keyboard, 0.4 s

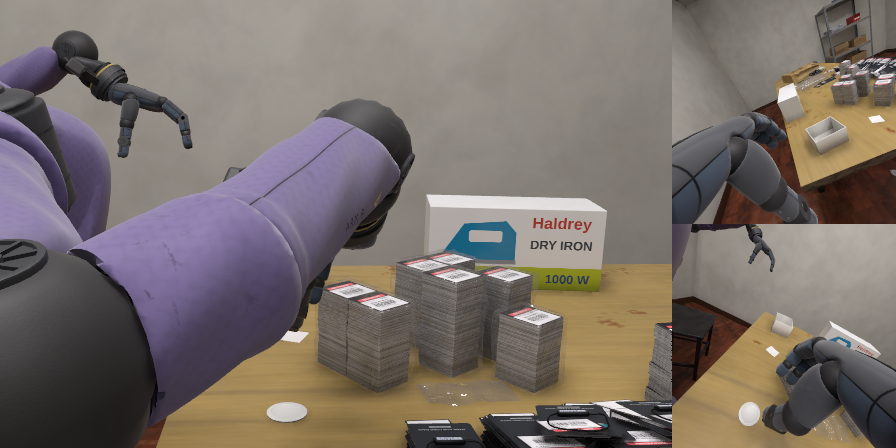R -29 202 596, -23 96 16, 11 -14 98, 39, tips 17 13 105, 26 68 107, 7 68 107. L -292 113 1109, 22 94 -26, -96 16 -21, 83, tips 17 11 104, 26 -92 107, 7 -92 107. Camera 326, 0 21 98, 100 -1 0

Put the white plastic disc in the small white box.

R> a8 f34 w8 k2 q14 l7
